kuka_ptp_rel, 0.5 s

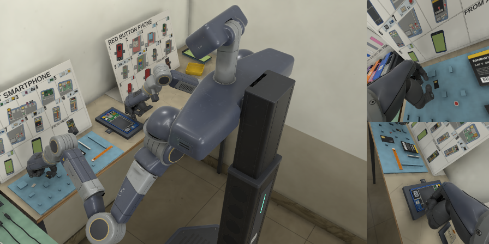R joints 34 45 -67 111 40 -84 14, 452 -41 46, 0 0 -100, 77 64 0, 0, tips 21 44 80, 17 47 124, 6 44 74, -10 40 66, -22 39 60. L joints 78 52 -76 104 33 -76 34, 497 381 27, 4 1 -100, -94 -34 -4, 4, tips 17 -33 106, 18 -61 108, 7 -44 75, -10 -40 66, -22 -39 60. Torso joints 537. Base. Camera -434 849 1078, 45 -62 -64, -79 -61 4

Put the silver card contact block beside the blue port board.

R: PTP_REL {A1 -0.07, A2 0.09, A3 0.08, A4 0.00, A5 0.07, A6 -0.08, A7 0.05}
L: PTP_REL {A1 3.58, A2 2.60, A3 1.70, A4 -8.08, A5 11.10, A6 8.02, A7 -17.26}
